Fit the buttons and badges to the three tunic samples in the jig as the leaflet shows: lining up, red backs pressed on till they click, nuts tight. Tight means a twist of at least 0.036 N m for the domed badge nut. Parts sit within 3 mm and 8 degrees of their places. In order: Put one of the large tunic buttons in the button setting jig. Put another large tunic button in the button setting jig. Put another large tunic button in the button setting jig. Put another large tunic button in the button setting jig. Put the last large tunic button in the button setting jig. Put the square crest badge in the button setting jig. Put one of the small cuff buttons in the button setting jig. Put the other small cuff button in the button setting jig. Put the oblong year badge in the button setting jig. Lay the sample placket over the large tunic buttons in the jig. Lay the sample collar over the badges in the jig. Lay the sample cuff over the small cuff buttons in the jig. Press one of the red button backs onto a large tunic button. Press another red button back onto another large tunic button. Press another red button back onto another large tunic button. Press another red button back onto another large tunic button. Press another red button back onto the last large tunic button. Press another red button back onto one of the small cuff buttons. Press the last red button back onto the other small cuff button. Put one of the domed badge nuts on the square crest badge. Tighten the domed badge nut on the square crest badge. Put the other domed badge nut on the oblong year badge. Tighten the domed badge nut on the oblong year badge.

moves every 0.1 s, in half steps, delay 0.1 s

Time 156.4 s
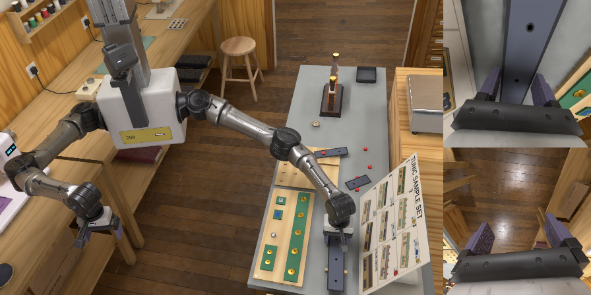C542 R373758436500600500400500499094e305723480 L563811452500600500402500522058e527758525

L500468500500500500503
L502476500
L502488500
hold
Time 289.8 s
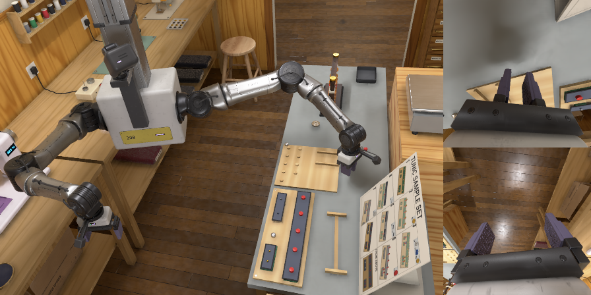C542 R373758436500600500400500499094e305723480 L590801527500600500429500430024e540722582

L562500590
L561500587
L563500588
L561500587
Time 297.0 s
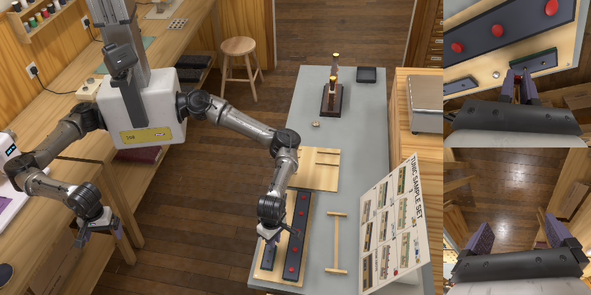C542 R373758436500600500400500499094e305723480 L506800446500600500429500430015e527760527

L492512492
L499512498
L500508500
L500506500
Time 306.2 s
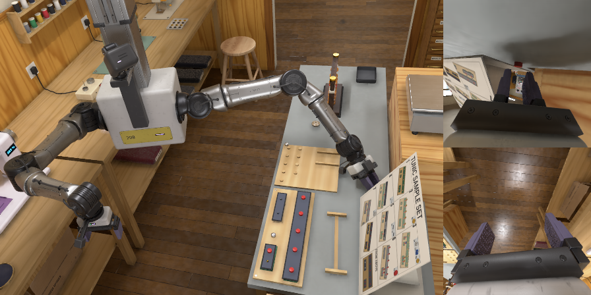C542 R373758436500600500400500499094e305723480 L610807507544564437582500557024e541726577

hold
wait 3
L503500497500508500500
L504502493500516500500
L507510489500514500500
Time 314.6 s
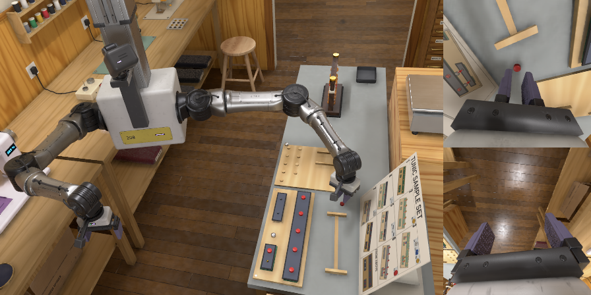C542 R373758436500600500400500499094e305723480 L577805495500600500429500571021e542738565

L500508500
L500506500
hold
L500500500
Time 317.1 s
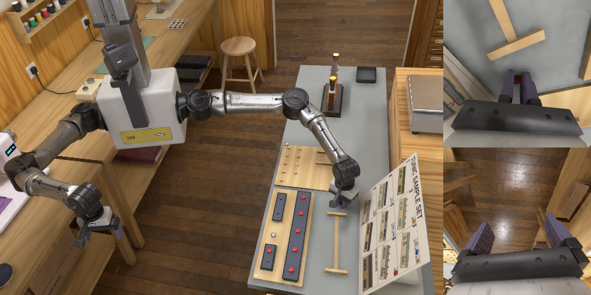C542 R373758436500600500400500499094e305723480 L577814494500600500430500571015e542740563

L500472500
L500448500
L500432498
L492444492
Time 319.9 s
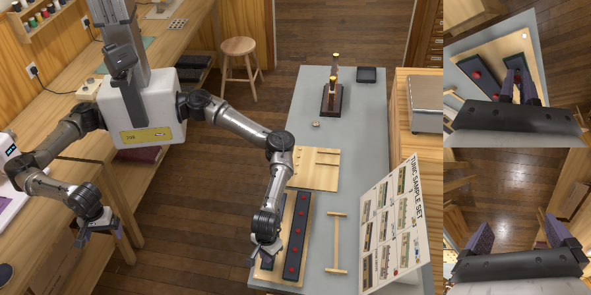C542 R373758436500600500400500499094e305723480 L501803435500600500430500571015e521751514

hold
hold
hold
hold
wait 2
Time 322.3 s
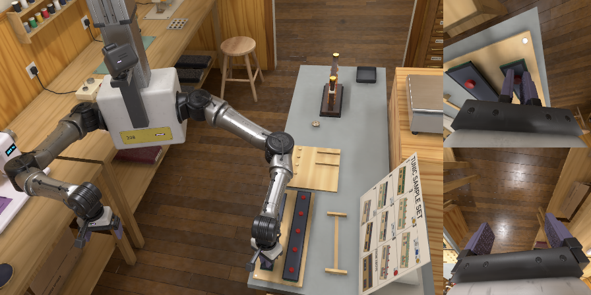C542 R373758436500600500400500499094e305723480 L501809435500600500430500571015e521753514

hold
L500512502
L500510502
L500506502
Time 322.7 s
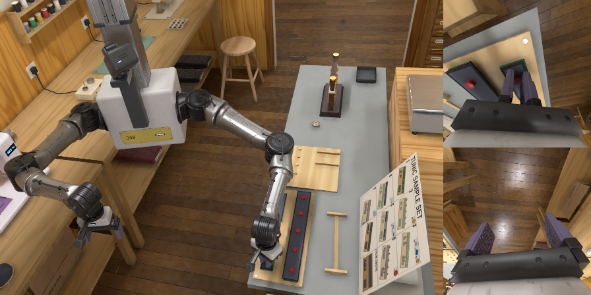C542 R373758436500600500400500499094e305723480 L501809435500600500430500571015e521753514

L500502502
L500498502
L500496500
L500496500
hold
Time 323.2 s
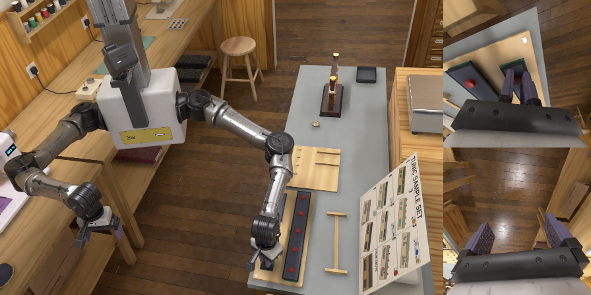C542 R373758436500600500400500499094e305723480 L501809435500600500430500571015e521753514

L500498500
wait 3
L500502500
L500504500
L500506500
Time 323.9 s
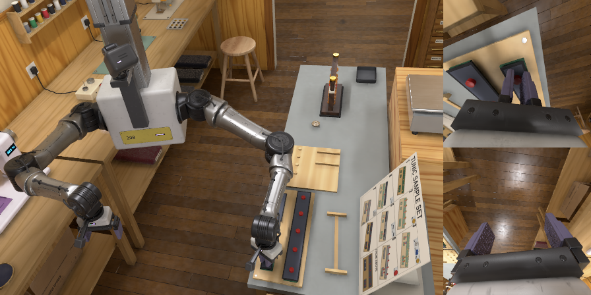C542 R373758436500600500400500499094e305723480 L501809435500600500430500571015e521752514

L500504500500500500510
L500502500500500500506
hold
hold
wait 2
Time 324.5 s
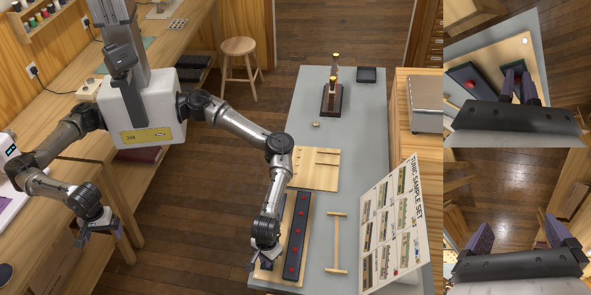C542 R373758436500600500400500499094e305723480 L501809435500600500430500571015e521753514

hold
hold
L500496500500500500504
L500484500
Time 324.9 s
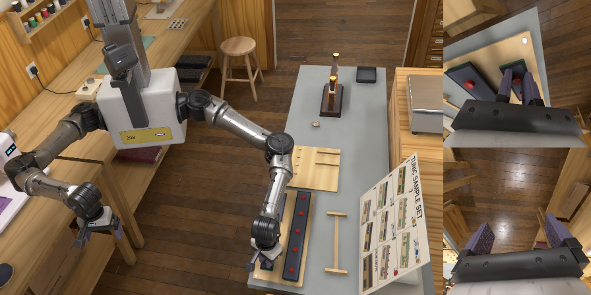C542 R373758436500600500400500499094e305723480 L501809435500600500430500571021e521753514

L501472502
L503464511
L508462527
L517476558
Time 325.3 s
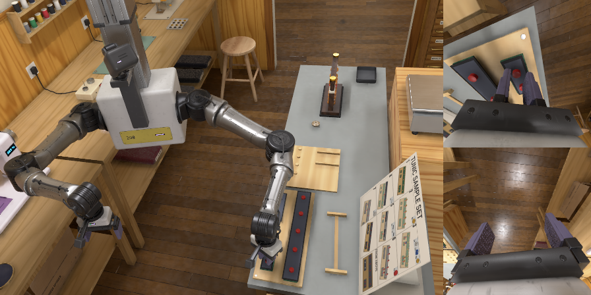C542 R373758436500600500400500499094e305723480 L501804436500600500430500571025e522751515

L525492584
L527502599
L526504595e543480583
L518508568502500500500
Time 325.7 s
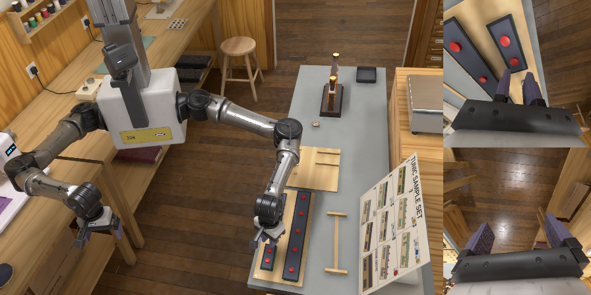C542 R373758436500600500400500499094e305723480 L506801452500600499430500571025e531748529

L509510537
L504514516
L501514504
L500512502
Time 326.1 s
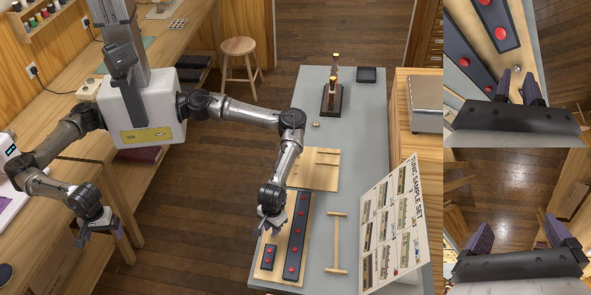C542 R373758436500600500400500499094e305722480 L508803462500600500430500571025e536746538

L500508500
L500504500
hold
hold
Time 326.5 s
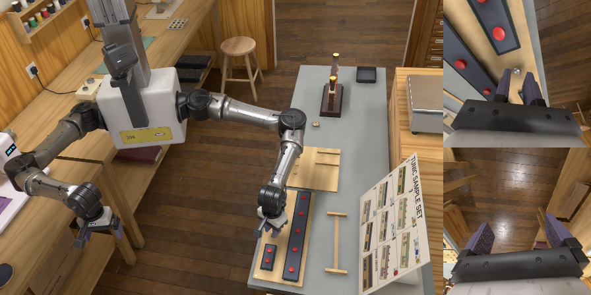C542 R373758436500600500400500499094e305722480 L508805462500600500430500571025e536747538

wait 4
L500504500
L500508500
L500516500
L500524500
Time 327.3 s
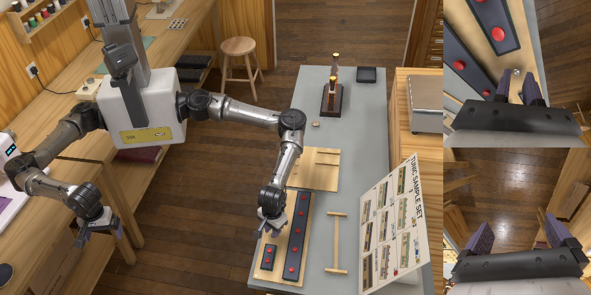C542 R373758436500600500400500499094e305722480 L509806462500600500430500571025e535747538

L498524500
L498520500
L500514500
L500508498500500500487
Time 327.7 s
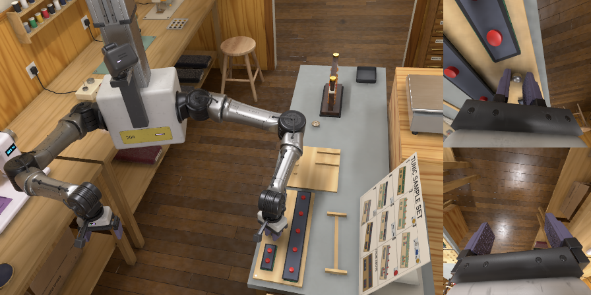C542 R373758436500600500400500499094e305722480 L508811462500600500430500571025e535748538

hold
L500500500
hold
hold
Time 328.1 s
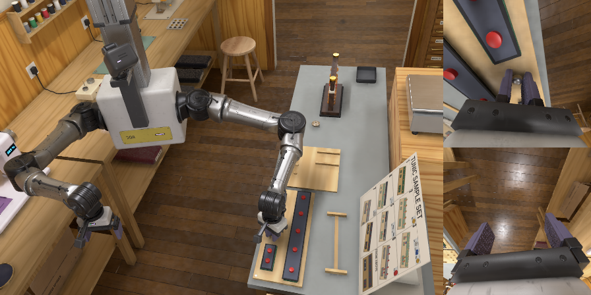C542 R373758436500600500400500499094e305722480 L508812462500600500430500571017e535749537

hold
L500498500
L500486500500500500494
L500472500
L502452500
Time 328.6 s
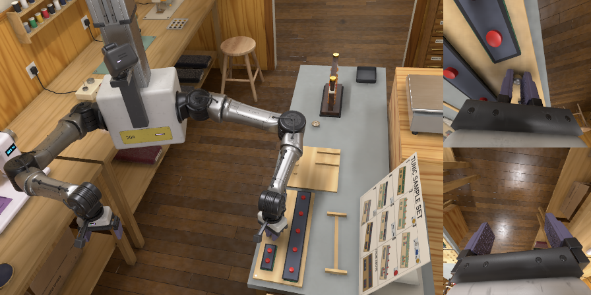C542 R373758436500600500400500499094e305722480 L508810462500600500430500571017e535748538

L501440502500496500500
L502456507500482500500
L503480513500466500500
L504496524500446500500
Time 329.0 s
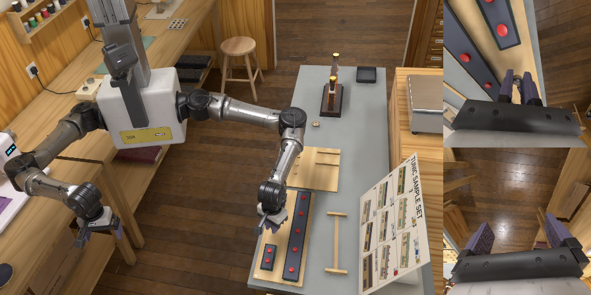C542 R373758436500600500400500499094e305722480 L509800463500600500425500567017e536745540

L509500531500428500500
L510500533500420500500
L510500535502416500500
L510500535502416500500
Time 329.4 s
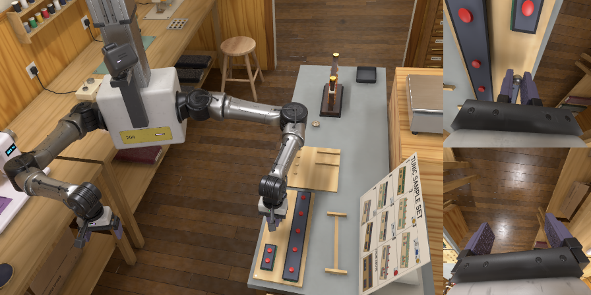C542 R373758436500600500400500499094e305722480 L510799469500600500403500523017e538744545

L510500535500416500500
L511500538500414500500
L511500538500414500500
L510500535500414500500
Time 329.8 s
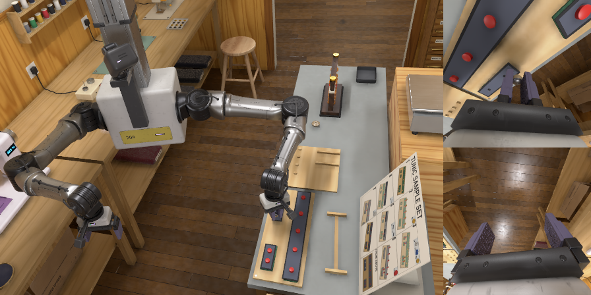C542 R373758436500600500400500499094e305722480 L512799477500600500408500460017e540742553

L510500535500414500500
L510500535500414500500
L510500535500414500500
L510500535502416500500
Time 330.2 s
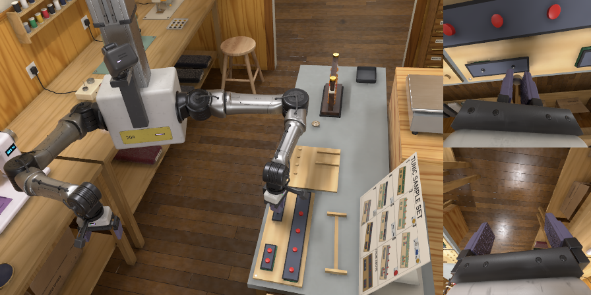C542 R373758436500600500400500499094e305722480 L515799485500600500452500412017e541739561

L510500535500416502500
L510500535500414500500
L511500538500414500500e502488535
Re498504500 L510500535500416500500e499492537
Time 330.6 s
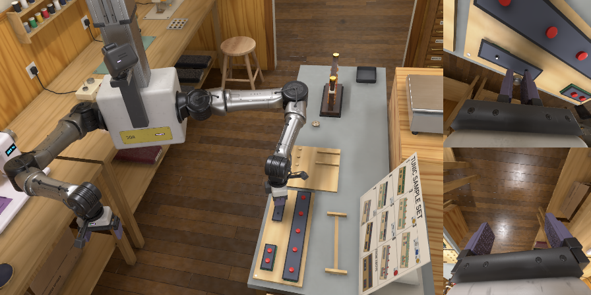C542 R373758436500600500400500499094e305722480 L517800493500600500514500401017e542735568

L510498535500418500500
L509500529500426500500
L508506527502440500500
L504506516500460500500
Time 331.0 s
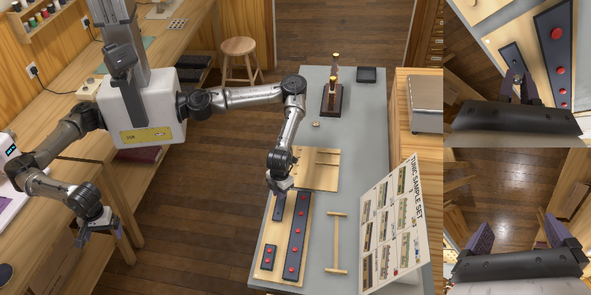C542 R373758436500600500400500499094e305723480 L519800500500600500568500427017e542733576

L502510507500480500500
L500512502500492500500
L500512500
L500508500
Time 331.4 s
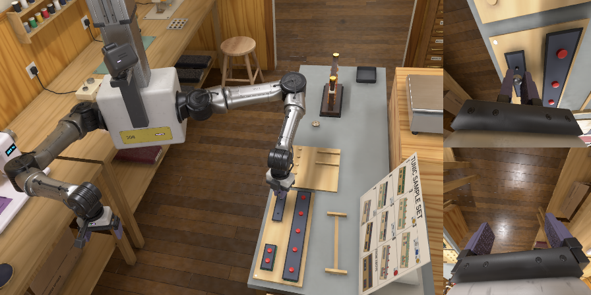C542 R373758436500600500400500499094e305723480 L520802502500600500582500442017e542732578

L500506500
L500504500
hold
hold
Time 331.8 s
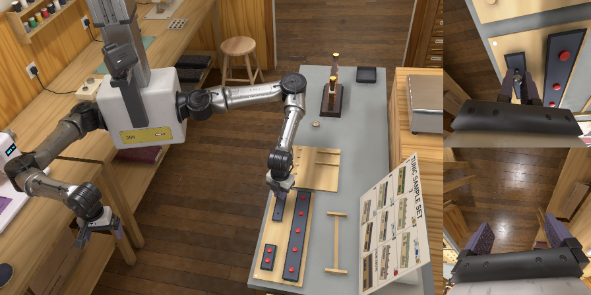C542 R373758436500600500400500499094e305723480 L520803502500600500582500442017e542732577

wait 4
L501500502
L502502507
L501506506
L500512502
L499518498
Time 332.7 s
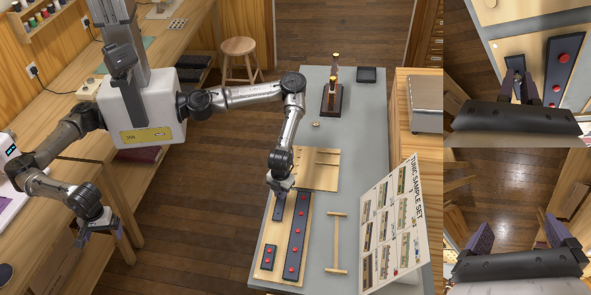C542 R373758436500600500400500499094e305723480 L520804503500600500582500442017e542732578

L500520498
L500518500
L500516502
L500510500
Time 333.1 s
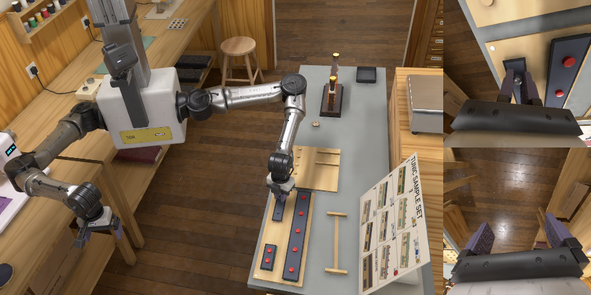C542 R373758436500600500400500499094e305723480 L520808503500600500582500442017e542733577

hold
L501504502
hold
hold
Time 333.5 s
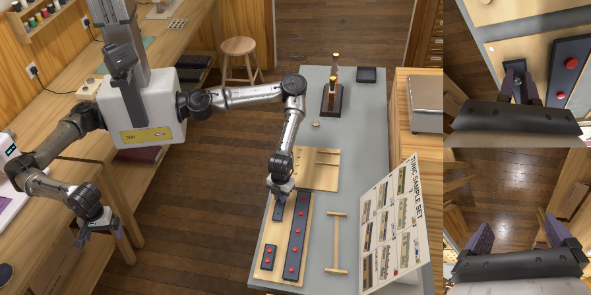C542 R373758436500600500400500499094e305723480 L520809503500600500582500442017e542733576

L500504502
L500502500500504498500
L500502500500528500500
L500502500500558500500
L500502500500588500500
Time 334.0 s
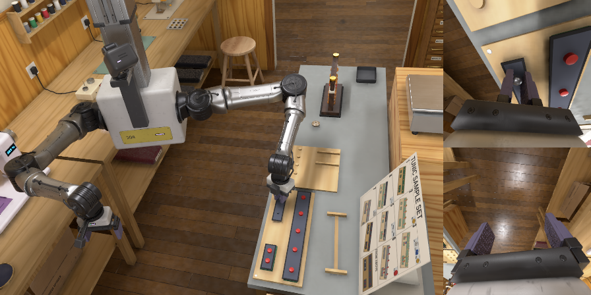C542 R373758436500600500400500499094e305723480 L520809503500600500572500431017e542733576

L500502500500608500500
L500502500500616500500
L500502500500616500500
L500502500500618500500e502508500
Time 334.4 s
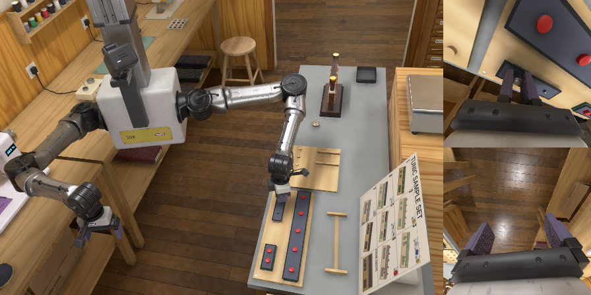C542 R373758436500600500400500499094e305723480 L520809503500600500501500400017e542733576

L500502500500618500500
L498502500500618498500
L498502500500618498500
L498502501502616500500
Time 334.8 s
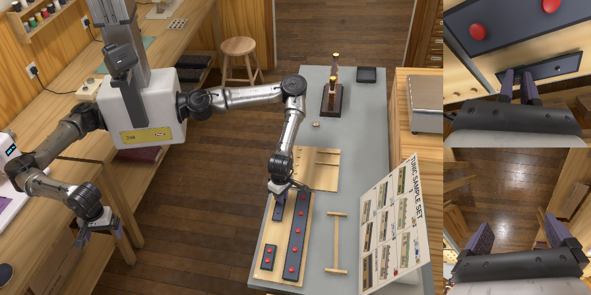C542 R373758436500600500400500499094e305723480 L520809502500600500424500435017e542733576

L498502501502616500500
L500502502500616500500
L500502502500616500500
L500502502500616500500
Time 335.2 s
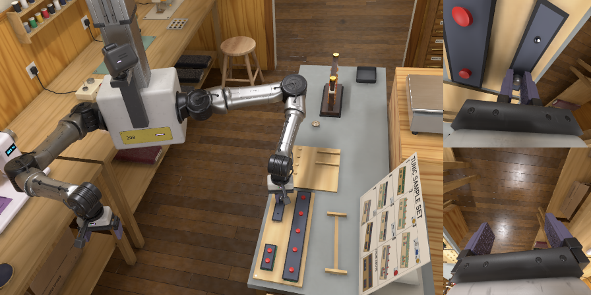C542 R373758436500600500400500499094e305723480 L520809502500600500402500517017e542733575

L500502502500618500500
L500502502500616500500
L500502502500616500500e502506500
L500502502500616500500
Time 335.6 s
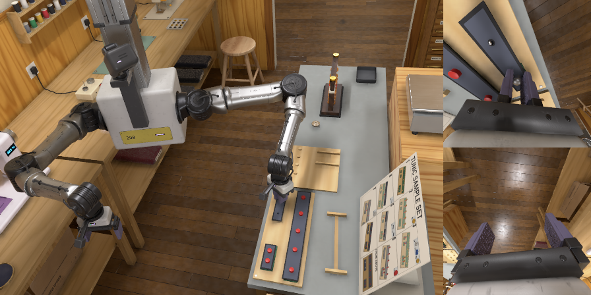C542 R373758436500600500400500499094e305723480 L519809503500600500451500587017e542732575

L500502502500616500500
L500502502500616500500
L500502502500616500500
L500502502500616500500
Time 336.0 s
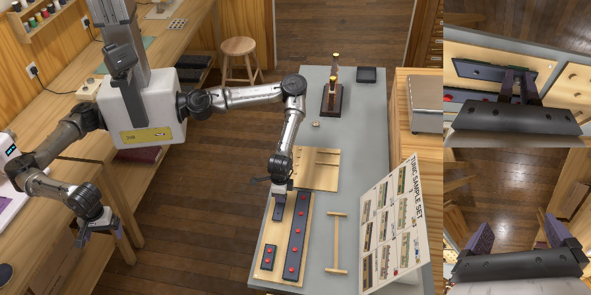C542 R373758436500600500400500499094e305723480 L519809503500600500536500593017e542733575

L500502502500614500500
L500502502500616500500
L500502502500614500500
L500502502500596500500e501506502
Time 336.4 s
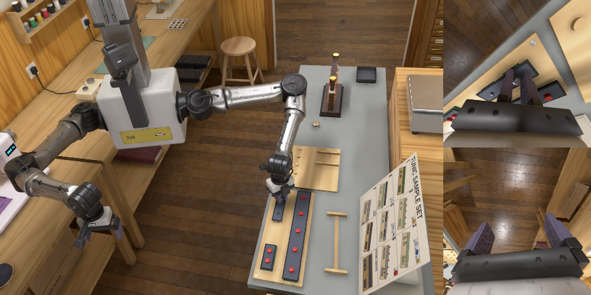C542 R373758436500600500400500499094e305723480 L520809503500600500595500532017e542732575

L500502500500574502510
L500502500500542502506
L500502502500514500500
hold
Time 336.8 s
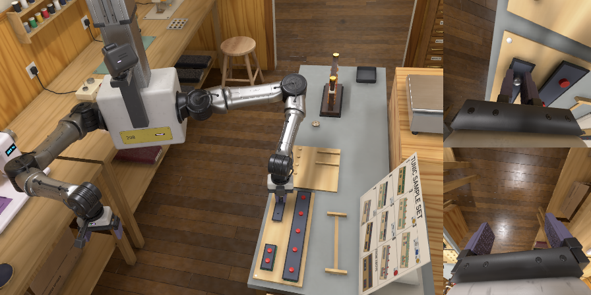C542 R373758436500600500400500499094e305723480 L520809503500600500599500487018e542733576

L500500500500494500500
L500498500500470500500
L500498500500442500500
L500500500500414500500
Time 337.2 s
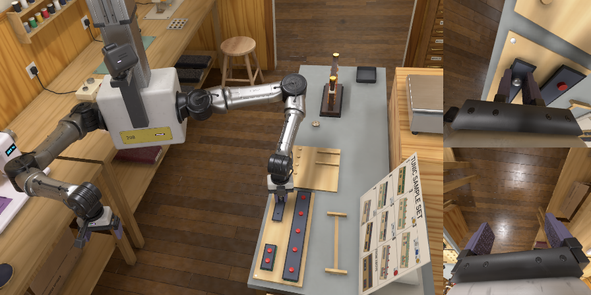C542 R373758436500600500400500499094e305723480 L520809503500600500600500502023e542733576

L500500500500394500500
L499500498500386500500
L499500498500384500500
L500500500500384500500
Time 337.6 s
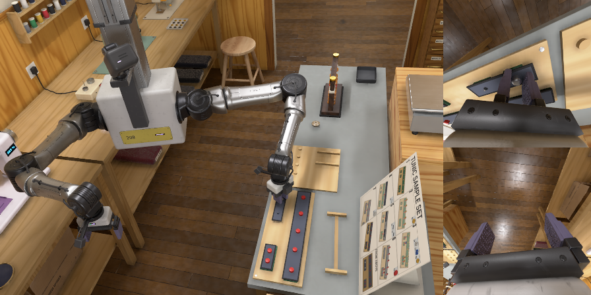C542 R373758436500600500400500499094e305723480 L519809503500600500569500573023e542732576

L500500500500384500500
L500500500500384500500
L500500498500384500500e502508500
L500498498502384500500
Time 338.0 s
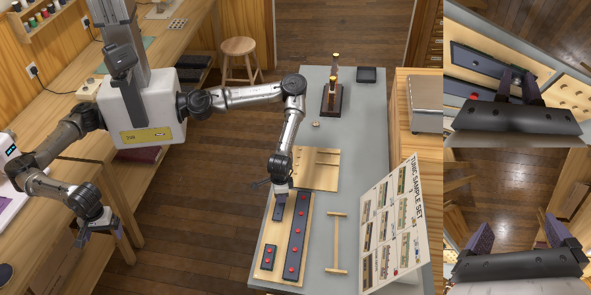C542 R373758436500600500400500499094e305723480 L520809503500600500488500599023e542732575

L500498498500386500500
L500500500500386500500
L500500500500384500500
L500500500500384500500
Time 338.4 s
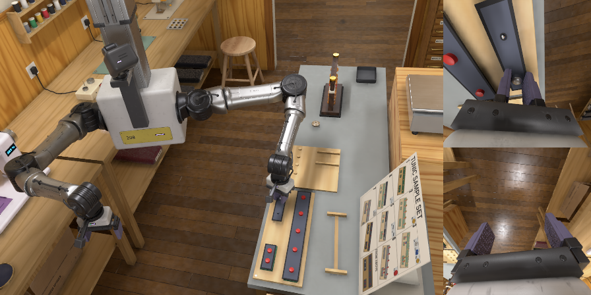C542 R373758436500600500400500499094e305723480 L520809503500600500416500555023e542733576

L500500500500386500500
L502500500500386500500
L502500500500384500500
L500500500500384500500e502506500
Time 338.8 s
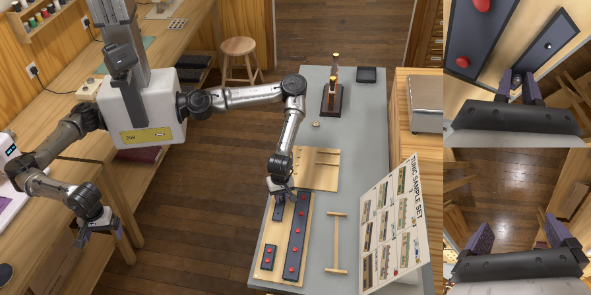C542 R373758436500600500400500499094e305723480 L520809503500600500404500471023e542733575

L500498500500384500500
L500498500500386500500
L501500502500386500500
L502500500500384500500
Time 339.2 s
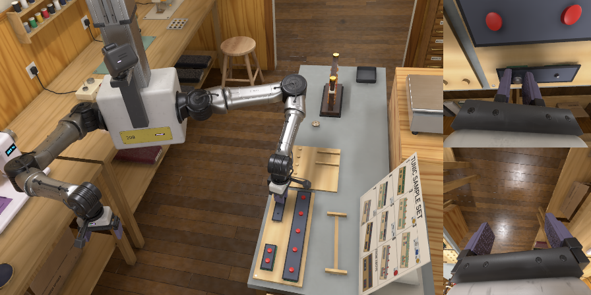C542 R373758436500600500400500499094e305723480 L520808503500600500460500408023e542733576

L500500500500384500500
L498500501500386500500
L498500501500388500500
L500500500500404500500e501506502
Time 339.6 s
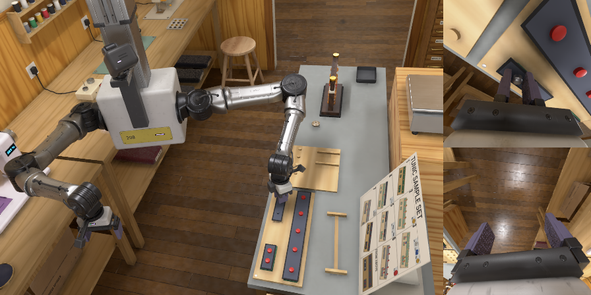C542 R373758436500600500400500499094e305723480 L520808503500600500545500411023e542733576

L500500500500426500489
L500498500500458500500
L500500502500486500500
L500500500
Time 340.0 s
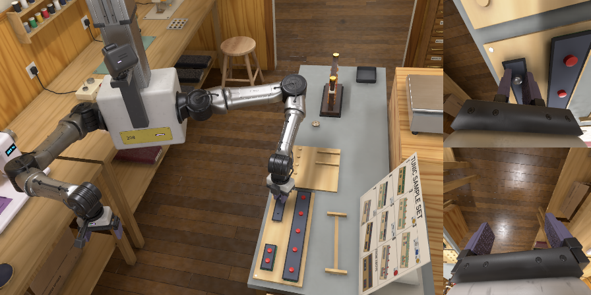C542 R373758436500600500400500499094e305723480 L520808503500600501580500440023e542733576

hold
hold
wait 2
L500502500500528500500
L500502500500562500500
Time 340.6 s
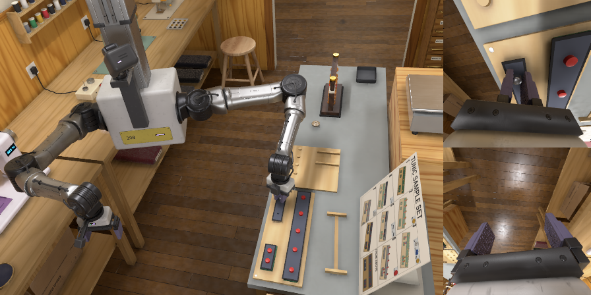C542 R373758436500600500400500499094e305723480 L520808503500600500580500439017e542733576

L500502500500588500500
L500502500500606500500
L500504500500614500500
L500504500500614500500
